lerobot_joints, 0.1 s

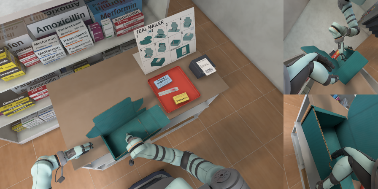R joints 34 5 -37 113 50 -141 72, 421 -41 747, -14 -33 -93, 90 34 -25, 80, tips 13 -7 102, 18 82 106, 3 90 105. L joints 31 50 -14 99 134 -79 -42, 481 181 838, 6 -49 -87, -10 86 -50, 19, tips 13 -23 104, 18 -55 105, 4 -55 105. Torso joints 172. Base. Camera 258 2 1719, 38 -20 -91, -46 -89 0
{"right_j1.pos": 33.7, "right_j2.pos": 5.2, "right_j3.pos": -37.0, "right_j4.pos": 112.7, "right_j5.pos": 49.9, "right_j6.pos": -141.3, "right_j7.pos": 71.5, "right_grip.pos": 99, "right_thumb_x.pos": 13.5, "right_thumb_y.pos": -6.5, "right_thumb_z.pos": 102.3, "right_index_x.pos": 17.6, "right_index_y.pos": 81.8, "right_index_z.pos": 106.0, "right_middle_x.pos": 3.3, "right_middle_y.pos": 90.2, "right_middle_z.pos": 105.3, "left_j1.pos": 31.4, "left_j2.pos": 50.4, "left_j3.pos": -14.0, "left_j4.pos": 99.1, "left_j5.pos": 134.1, "left_j6.pos": -78.7, "left_j7.pos": -42.3, "left_grip.pos": 24, "left_thumb_x.pos": 13.0, "left_thumb_y.pos": -23.3, "left_thumb_z.pos": 104.1, "left_index_x.pos": 17.8, "left_index_y.pos": -55.1, "left_index_z.pos": 105.2, "left_middle_x.pos": 3.6, "left_middle_y.pos": -55.0, "left_middle_z.pos": 105.2, "t1.pos": 172.2, "forward.pos": 0.0, "left.pos": 0.0, "turn_left.pos": 0.0}

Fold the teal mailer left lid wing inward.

{"right_j1.pos": 33.5, "right_j2.pos": 5.0, "right_j3.pos": -36.6, "right_j4.pos": 111.2, "right_j5.pos": 50.6, "right_j6.pos": -141.8, "right_j7.pos": 71.3, "right_grip.pos": 80, "right_thumb_x.pos": 13.1, "right_thumb_y.pos": -6.3, "right_thumb_z.pos": 102.4, "right_index_x.pos": 19.4, "right_index_y.pos": 74.4, "right_index_z.pos": 107.5, "right_middle_x.pos": 3.2, "right_middle_y.pos": 90.1, "right_middle_z.pos": 105.3, "left_j1.pos": 32.9, "left_j2.pos": 46.2, "left_j3.pos": -11.4, "left_j4.pos": 88.3, "left_j5.pos": 143.3, "left_j6.pos": -83.8, "left_j7.pos": -50.1, "left_grip.pos": 12, "left_thumb_x.pos": 13.0, "left_thumb_y.pos": -24.3, "left_thumb_z.pos": 104.1, "left_index_x.pos": 17.8, "left_index_y.pos": -54.1, "left_index_z.pos": 105.2, "left_middle_x.pos": 3.6, "left_middle_y.pos": -54.0, "left_middle_z.pos": 105.2, "t1.pos": 171.8, "forward.pos": -0.1, "left.pos": 0.0, "turn_left.pos": 0.0}
